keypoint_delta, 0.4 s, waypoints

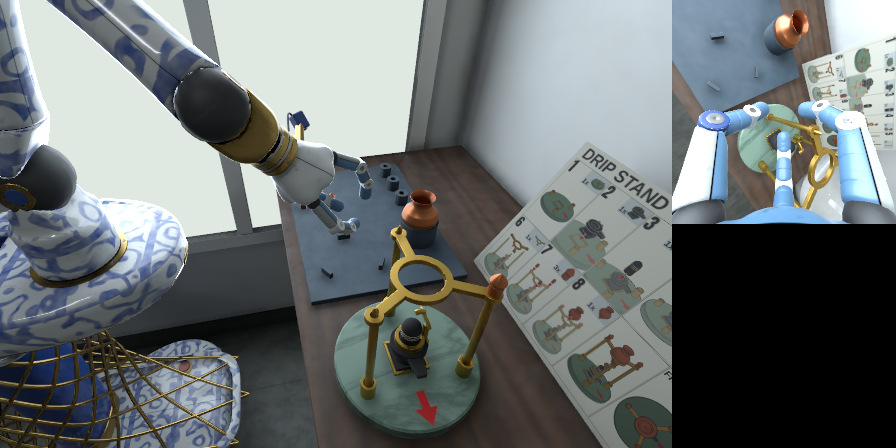R 19 344 453, 59 75 29, 72 -34 -60, 39, tips 0 -28 146, 24 14 146, -24 14 146. Base. Camera 574, -1 64 77, 100 1 0

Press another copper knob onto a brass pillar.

R435550601465499526475503557t500501500i500500500m500500500 B500500500
